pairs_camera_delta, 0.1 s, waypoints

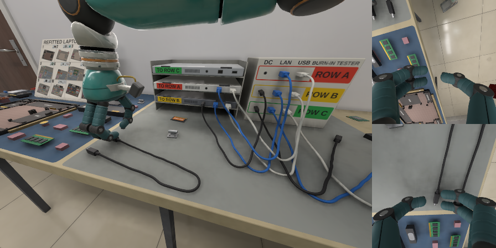R -170 21 309, -7 87 48, -24 45 -86, 25, tips 0 -23 129, 12 20 130, -12 19 131. L -375 -15 189, -6 85 52, -53 41 -74, 22, tips 0 20 129, 12 -19 131, -12 -19 131. Base. Head 0 29. Camera 188, 0 -88 -48

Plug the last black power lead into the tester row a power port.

R: position x=+0 y=+0 z=+0 grip=-10 thumb thumb_x=+0 thumb_y=+9 thumb_z=-4 index index_x=+0 index_y=-8 index_z=-4 middle middle_x=+0 middle_y=-7 middle_z=-4 | L: position x=+1 y=+0 z=+0 grip=-1 thumb thumb_x=+0 thumb_y=+0 thumb_z=+0 index index_x=+0 index_y=+0 index_z=+0 middle middle_x=+0 middle_y=+0 middle_z=+0 | base forward=+0 left=+0 turn_left=+0.0 | head pan=+0.1 tilt=+0.0
